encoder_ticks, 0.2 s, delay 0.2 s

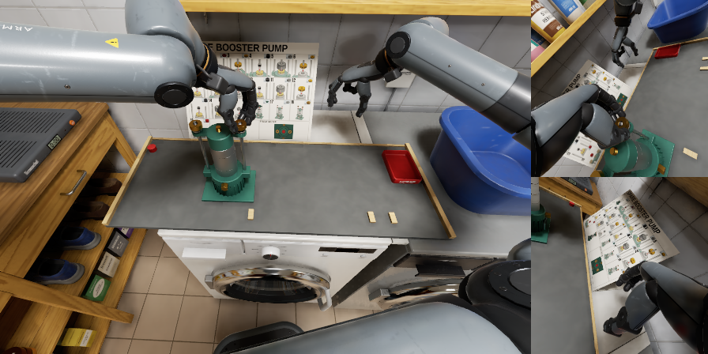R joints 42 79 -33 97 94 -61 -12, 623 -356 166, 0 -1 -100, 81 58 -1, 67, tips 16 5 124, 27 88 125, 6 89 125, -13 41 67. L joints 109 60 -92 121 88 -45 41, 516 -43 242, -1 1 -100, -65 76 1, 18, tips 18 -29 124, 25 -65 125, 6 -63 124, -14 -43 56. Torso joints 648. Base. Head -12 52. Camera 124 -16 546, 61 -13 -78, -21 -98 0
2523,2951,1672,3149,3117,1354,1906,67,16,5,124,27,88,125,6,89,125,-13,41,67,3286,2731,1003,3425,3046,1538,2509,18,18,-29,124,25,-65,125,6,-63,124,-14,-43,56,648,0,0,2048,1911,2635

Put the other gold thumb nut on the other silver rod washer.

2522,2951,1672,3148,3117,1354,1905,68,17,4,124,28,89,125,6,89,125,-13,40,66,3080,2648,1266,3231,3366,1357,1788,3,19,-47,118,24,-57,122,6,-54,121,-13,-43,56,648,0,0,2048,1911,2634
